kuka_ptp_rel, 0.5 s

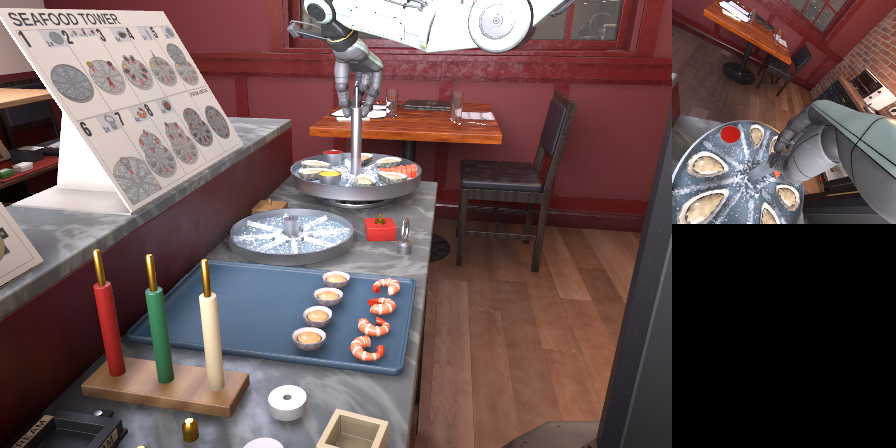R joints 58 41 61 -39 -106 91, 305 -609 207, -1 -1 -100, -93 -35 1, 8, tips 31 44 147, 31 67 148, 8 74 150, -13 52 68. Torso joints 782. Base. Camera 959 431 404, -47 -81 -36, -86 50 0

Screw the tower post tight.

PTP_REL {A1 0.04, A2 0.12, A3 -0.28, A4 0.05, A5 0.12, A6 0.05}
GRIP(20.4)
SET_thumb({thumb_x -1.2, thumb_y -10.1, thumb_z 1.1})
SET_index({index_x 0.8, index_y 8.9, index_z 0.7})
SET_middle({middle_x 0.0, middle_y 8.5, middle_z 0.8})
SET_ring({ring_x 0.0, ring_y -0.4, ring_z 1.6})
